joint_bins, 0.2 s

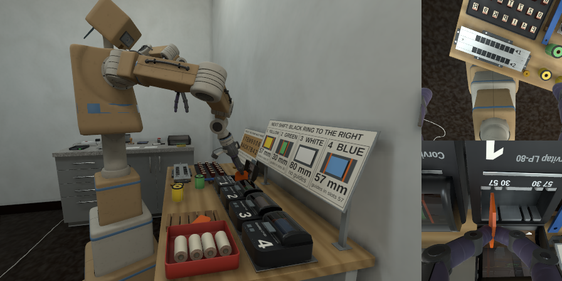R joints 74 54 -97 101 -56 -35 61, 455 -380 96, 42 -11 -90, 37 93 6, 0, tips 0 -6 145, 0 7 146. L joints 132 -13 -108 79 -70 45 -87, 346 -5 364, 0 0 -100, 0 -100 0, 126, tips 0 75 146, 0 -74 147. Torso joints 606. Base. Camera -91 -974 367, 54 83 -16, 84 -55 -1

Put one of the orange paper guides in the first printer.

128 128 128 128 128 128 128 0 128 128 128 128 128 128 128 128 128 128 128 128 128 255 128 128 128 128 128 128 128 128 128 128
